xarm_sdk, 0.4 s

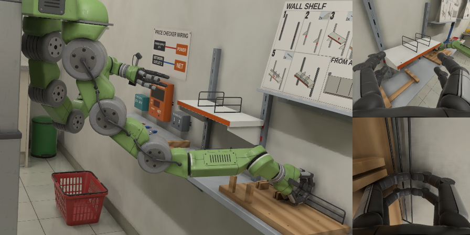R 763 -462 60, 89 -8 -46, 45 -4 89, 0, tips 18 -8 130, 18 7 130, -18 7 130, -18 -8 130. L 574 197 310, 65 -75 -16, -76 -65 0, 110, tips 18 63 147, 18 -62 147, -18 -63 147, -18 63 147. Base. Camera -355 -1300 523, 55 81 -20, 83 -54 11
right.set_servo_cartesian([763.4, -461.7, 60.0, 117.1, 0.0, 85.0])
right.set_gripper_position(0)
right.move_thumb(18.4, -7.9, 129.9)
right.move_index(18.4, 6.7, 130.3)
right.move_middle(-18.4, 6.8, 129.7)
right.move_ring(-18.4, -8.2, 130.4)
left.set_servo_cartesian([574.4, 197.2, 309.5, 179.6, -80.8, -48.7])
left.set_gripper_position(740)
left.move_thumb(18.3, 63.2, 146.7)
left.move_index(18.4, -62.5, 146.8)
left.move_middle(-18.4, -62.7, 147.0)
left.move_ring(-18.4, 63.3, 146.9)
base.move(0.0, 0.0, 0.0)

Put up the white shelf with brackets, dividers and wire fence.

right.set_servo_cartesian([761.1, -461.5, 63.4, 117.1, 0.2, 85.0])
right.move_thumb(18.4, -4.4, 127.8)
right.move_index(18.4, 0.3, 126.3)
right.move_middle(-18.4, 1.7, 126.7)
right.move_ring(-18.4, -1.8, 126.5)
left.set_servo_cartesian([574.2, 197.2, 309.6, 179.8, -80.9, -49.0])
left.move_thumb(18.3, 63.4, 146.7)
left.move_index(18.4, -62.8, 146.7)
left.move_middle(-18.4, -63.0, 147.0)
left.move_ring(-18.4, 63.5, 146.9)
base.move(0.0, 0.1, 0.0)
